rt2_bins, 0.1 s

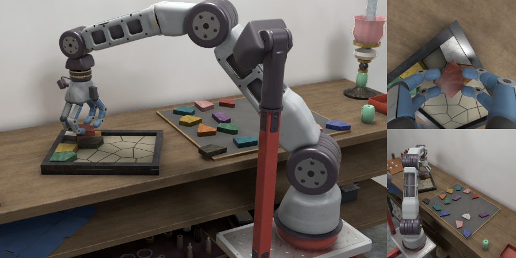R 768 454 55, 0 0 -100, 51 -86 0, 36, tips 18 -26 130, 18 26 130, -18 25 130, -18 -28 131. Camera -587 785 620, 83 -41 -38, -44 -90 1

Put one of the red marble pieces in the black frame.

0 128 136 127 128 128 117 212 128 128 128 128 128 128 128 128 128 128 128 128
